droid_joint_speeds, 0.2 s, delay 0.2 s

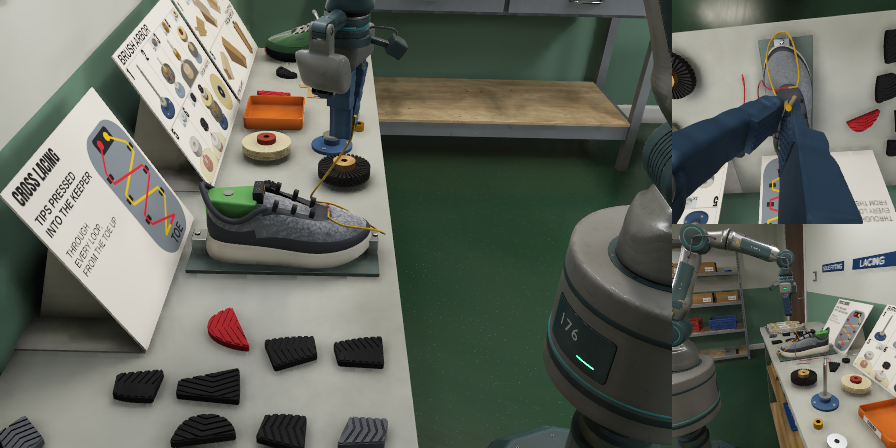R joints 23 18 92 0 69 19, 521 -211 1079, 1 -1 -100, 66 75 0, 3. Torso joints 118. Base. Camera 849 650 1502, -29 -79 -54, -94 34 2

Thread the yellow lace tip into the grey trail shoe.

[-0.05, -0.18, 0.14, 0.01, 0.01, -0.79, 1.00, 0.000, 0.000, 0.000, 0.00]
